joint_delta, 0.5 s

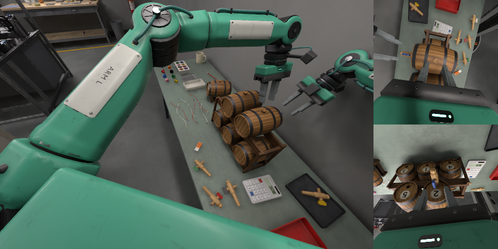R joints 99 50 -100 79 -57 83 -99, 651 -296 291, -14 43 -89, -82 -55 -14, 43. L joints 109 -8 -107 55 136 -85 92, 599 -169 357, -28 -18 -94, -57 82 1, 34. Torso joints 693. Base. Camera 132 18 680, 62 17 -77, 26 -96 0

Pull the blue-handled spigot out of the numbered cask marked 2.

R492498499498496491497500 L495498500501497502497500 B500500500
